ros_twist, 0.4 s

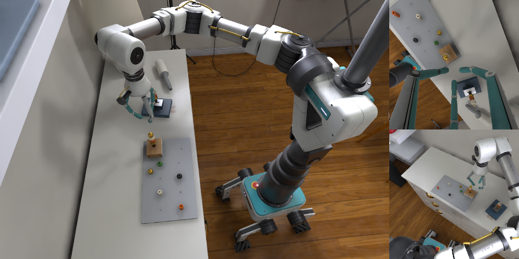R 569 -231 982, -1 0 -100, 31 -95 0, 33, tips 0 -22 199, 19 11 200, -20 12 199. Camera 533 337 1689, -14 -54 -83, -96 26 -1

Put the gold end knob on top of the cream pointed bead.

twist: {linear: {x: 0.054, y: 0.205, z: -0.064}, angular: {x: 0.01, y: -0.01, z: 0.57}}
gripper: {position: 0.033}
thumb: {thumb_x: 0.000, thumb_y: 0.000, thumb_z: 0.000}
index: {index_x: 0.000, index_y: 0.000, index_z: 0.000}
middle: {middle_x: 0.000, middle_y: 0.000, middle_z: 0.000}
